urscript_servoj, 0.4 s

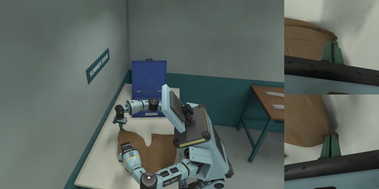R joints 127 12 -94 45 -84 92 -50, 679 -155 106, -1 0 -100, 99 -13 -1, 2. L joints 125 41 -95 98 -88 87 149, 538 205 68, 1 1 -100, 100 2 1, 4. Torso joints 343. Base. Camera 289 1038 1292, 14 -82 -55, -99 -17 1
servoj([2.2128, 0.2180, -1.6439, 0.7832, -1.4615, 1.6011, -0.8778]) # right
rq_move(250) # right
servoj([2.1861, 0.7102, -1.6544, 1.7173, -1.5399, 1.5266, 2.5975]) # left
rq_move(245) # left
set_torso([0.343])
set_base([0.000, 0.000, 0.0000])

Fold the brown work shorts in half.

servoj([2.2706, 0.2770, -1.6234, 0.9094, -1.4421, 1.6543, -0.8290]) # right
rq_move(251) # right
servoj([2.2181, 0.7271, -1.6320, 1.7581, -1.5098, 1.5646, 2.6223]) # left
rq_move(252) # left
